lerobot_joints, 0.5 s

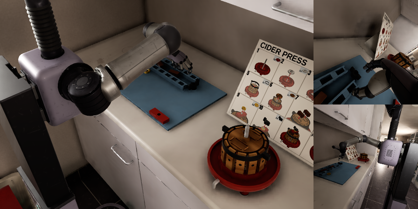R joints 106 8 62 84 -101 -93 154, 549 -11 103, 24 5 -97, 24 -97 1, 56, tips 12 5 105, 20 73 105, 5 74 105, -9 34 55. Torso joints 841. Base. Camera -233 -891 868, 46 63 -63, 78 -63 -7
{"j1.pos": 106.2, "j2.pos": 7.7, "j3.pos": 62.0, "j4.pos": 83.6, "j5.pos": -100.7, "j6.pos": -93.0, "j7.pos": 154.5, "grip.pos": 70, "thumb_x.pos": 12.3, "thumb_y.pos": 5.0, "thumb_z.pos": 104.6, "index_x.pos": 20.2, "index_y.pos": 73.5, "index_z.pos": 105.0, "middle_x.pos": 5.4, "middle_y.pos": 73.9, "middle_z.pos": 105.1, "ring_x.pos": -8.8, "ring_y.pos": 33.8, "ring_z.pos": 55.3, "t1.pos": 840.7, "forward.pos": 0.0, "left.pos": 0.0, "turn_left.pos": 0.0}

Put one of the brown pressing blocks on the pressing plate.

{"j1.pos": 96.2, "j2.pos": -12.9, "j3.pos": 60.3, "j4.pos": 53.6, "j5.pos": -100.4, "j6.pos": -89.3, "j7.pos": 146.0, "grip.pos": 70, "thumb_x.pos": 12.3, "thumb_y.pos": 4.7, "thumb_z.pos": 104.5, "index_x.pos": 20.2, "index_y.pos": 73.7, "index_z.pos": 105.0, "middle_x.pos": 5.4, "middle_y.pos": 74.2, "middle_z.pos": 105.2, "ring_x.pos": -8.8, "ring_y.pos": 33.4, "ring_z.pos": 54.5, "t1.pos": 841.0, "forward.pos": 0.1, "left.pos": -0.2, "turn_left.pos": 0.0}
